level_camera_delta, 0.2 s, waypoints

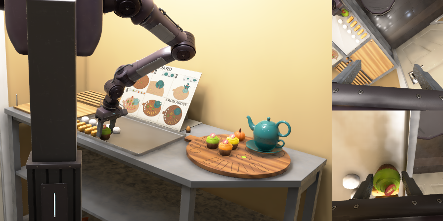R -231 631 1722, -18 97 15, -62 0 -78, 58. L -611 73 1822, 0 100 0, -99 0 -16, 110. Base. Camera 665, 2 29 96, 100 -5 0

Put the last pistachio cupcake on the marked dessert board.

R501499501500499500497 L500500500500500500500 B500500500
